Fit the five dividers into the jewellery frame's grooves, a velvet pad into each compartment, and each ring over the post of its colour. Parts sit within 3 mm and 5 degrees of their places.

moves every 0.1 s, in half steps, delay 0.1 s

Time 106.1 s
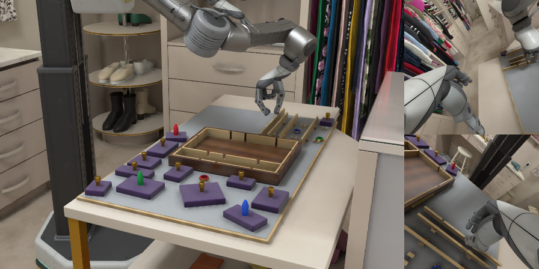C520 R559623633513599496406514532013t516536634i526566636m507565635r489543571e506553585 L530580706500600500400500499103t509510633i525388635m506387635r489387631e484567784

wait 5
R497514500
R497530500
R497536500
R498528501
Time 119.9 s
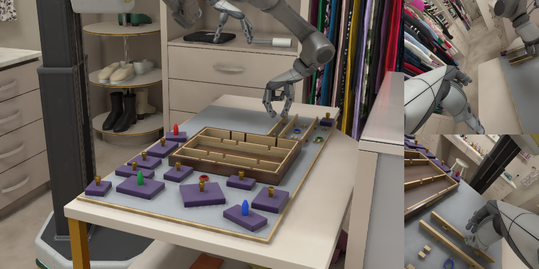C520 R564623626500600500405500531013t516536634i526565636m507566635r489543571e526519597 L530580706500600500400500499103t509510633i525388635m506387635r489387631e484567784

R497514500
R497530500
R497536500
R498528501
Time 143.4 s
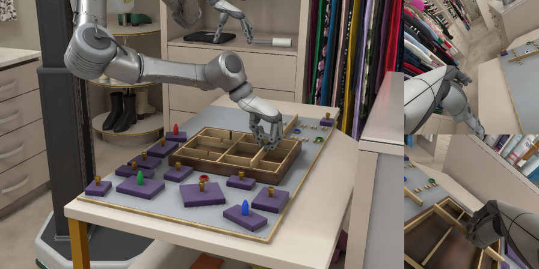C520 R546625562500600502596501471000t518544633i525561634m505558632r489543571e439557540 L530580706500600500400500499103t509510633i525388635m506387635r489387631e484567784

hold
R498502501
R498506501
R498510501
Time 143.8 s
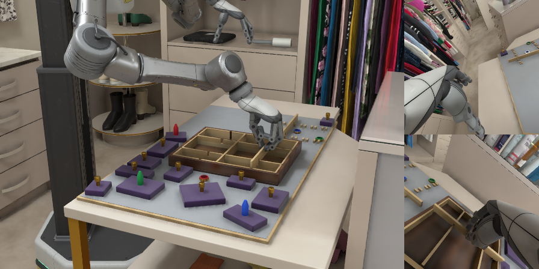C520 R546625562500600502596501471000t518544633i525560634m505558632r489543571e439557541 L530580706500600500400500499103t509510633i525388635m506387635r489387631e484567784

R498510501
R498510504
R498508504
R498508501
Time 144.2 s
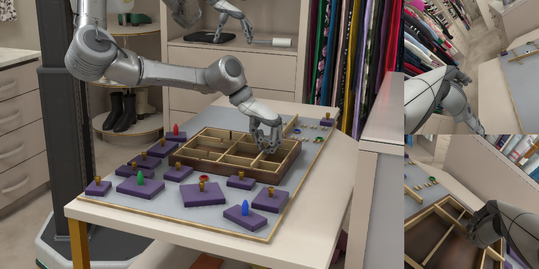C520 R546627562500600502596501471000t518544633i525561634m505558632r489543571e439559542 L530580706500600500400500499103t509510633i525388635m506387635r489387631e484567784

R498510501
hold
hold
Rt503513494i499497498m500499498
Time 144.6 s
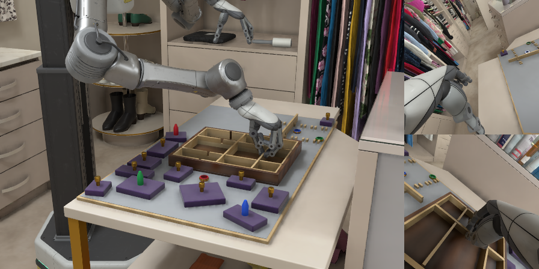C520 R546629562500600502596501471000t518544633i525560634m505558632r489543571e439560543 L530580706500600500400500499103t509510633i525388635m506387635r489387631e484567784

R498500501t498488499i498507500m499507499
Rt499490498
Rt498489499i498507500m499507499
Rt499492501i500506500m500507502
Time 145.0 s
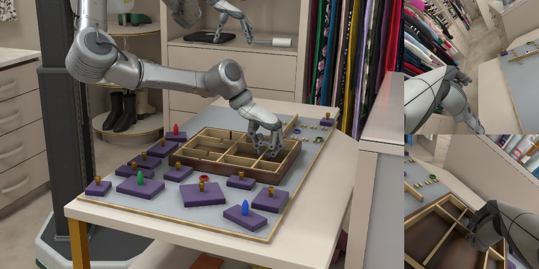C520 R546630562500600502596501471010t517538631i524565634m504564631r489543571e439560543 L530580706500600500400500499103t509510633i525388635m506387635r489387631e484567784

Rt499497503i501502501m502503503
Rt500500503m502500503
Ri501498501m502499502
Ri501498501
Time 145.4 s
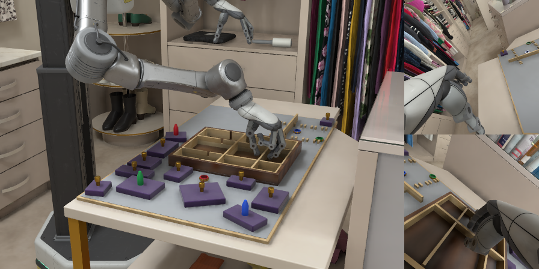C520 R546630562500600502596501471022t516532633i524570635m505569634r489543571e439560543 L530580706500600500400500499103t509510633i525388635m506387635r489387631e484567784

hold
hold
hold
R497478502t500501500i501498500e505484489
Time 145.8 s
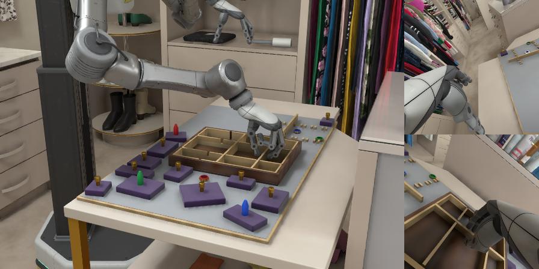C520 R546630562500600502596501471019t516533634i525568636m506569635r489543571e439560543 L530580706500600500400500499103t509510633i525388635m506387635r489387631e484567784

R499460506t500501500i501500500
R508452521t501508498i500496499m500497499r500500499
R516458543499500498500t500500501i500498500m500500501r500500501
R528466574t500499500i500499500m500500501
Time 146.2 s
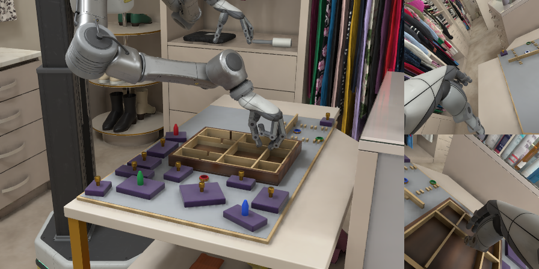C520 R547623565500600502596501471013t516537633i526566635m506567634r489543571e440557541 L530580706500600500400500499103t509510633i525388635m506387635r489387631e484567784

R537478597498500497500t500509498i499495499m500496499r500500499
R543484612498500494500t500500501i500501500m500499500r500500499
R543490616498500494500t500503499i500498499m500498499e567548563
R543494616497500495500t499495501i501503501m500500501r500500501e570544568
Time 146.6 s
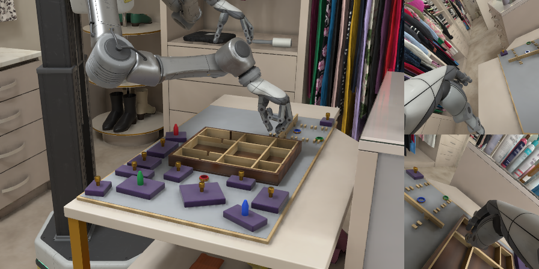C520 R555619584503600501596497471009t517540634i525564635m506566635r489543570e449565548 L530580706500600500400500499103t509510633i525388635m506387635r489387631e484567784

R544498614497500495500e568542575
R542502615497500495500e567540580
R542504610498500494500e562534581
R536506599e555528574
